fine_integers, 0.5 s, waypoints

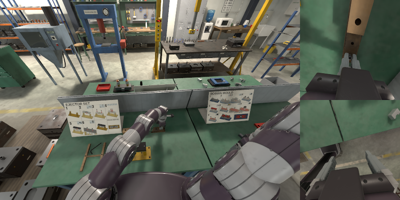R 239 -500 258, 0 0 -100, 0 -100 0, 94. L 536 -109 42, 0 -1 -100, 100 7 0, 12. Base. Camera 25 -5 861, 72 -1 -69, -2 -100 0
23897,-49983,25778,-31398,-3,31,9400,53593,-10867,4176,21342,22910,-98,1159,0,0,0

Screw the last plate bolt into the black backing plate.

23896,-49999,25769,-31409,-2,36,9400,53467,-10770,8256,21242,23006,-97,8,3,-4,-1
